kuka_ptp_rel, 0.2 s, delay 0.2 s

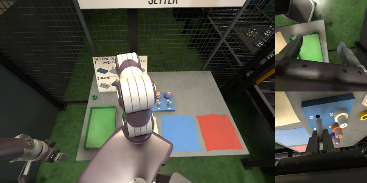R joints 45 8 88 71 -64 35 157, 160 -455 128, -41 -32 -85, 61 -79 0, 15. L joints -19 15 21 125 0 19 -55, 331 96 262, 1 0 -100, 96 26 1, 94. Torso joints 893. Base. Head -57 57. Camera -21 -60 906, 29 -45 -84, -84 -54 0

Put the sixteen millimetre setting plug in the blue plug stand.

R: PTP_REL {A1 2.02, A2 1.80, A3 -0.54, A4 -0.16, A5 -3.38, A6 -0.71, A7 1.68}
R: GRIP(0.4)
L: PTP_REL {A1 0.06, A2 -0.36, A3 -0.22, A4 0.16, A5 0.04, A6 0.41, A7 -0.10}
SET_torso({t1 -2.4})
